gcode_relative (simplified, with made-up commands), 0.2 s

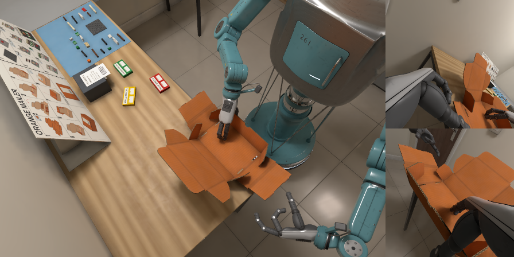R 444 -54 21, -9 10 -99, 93 37 -5, 96, tips 16 -8 123, 21 106 124, 4 107 125. L 562 263 87, -22 -96 -20, -96 17 23, 65, tips 15 12 123, 19 -29 90, 4 -106 125. Base. Camera 801 225 892, -24 -38 -89, -77 63 -6

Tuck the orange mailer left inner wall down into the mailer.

T1 G91 G1 X0.0 Y0.0 Z0.0 A0.0 B0.0 C0.0 S95.6
T2 G91 G1 X-1.0 Y2.0 Z-4.7 A-1.8 B-6.0 C0.9 S65.6
T2 M100 (index) 0.0 -0.5 -4.1
